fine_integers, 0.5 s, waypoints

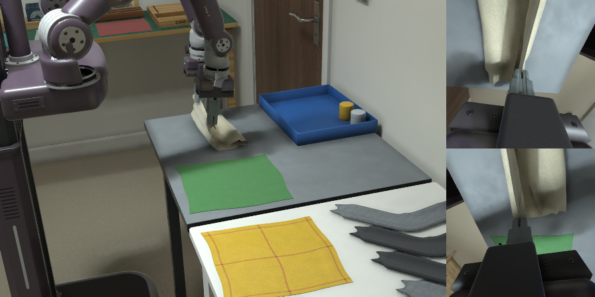R 418 -86 89, -12 4 -99, 99 0 -12, 2. L 421 87 89, -11 -4 -99, -99 -1 11, 2. Base. Camera 70 -1647 766, 21 88 -43, 97 -25 -5
41769,-8568,8929,-21377,-21357,885,199,42091,8735,8914,21530,-21373,-798,199,0,0,0

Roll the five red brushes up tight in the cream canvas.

37712,-8607,6474,-21120,-21048,1565,40,37992,8788,6428,21217,-21039,-1450,0,-6,-2,0
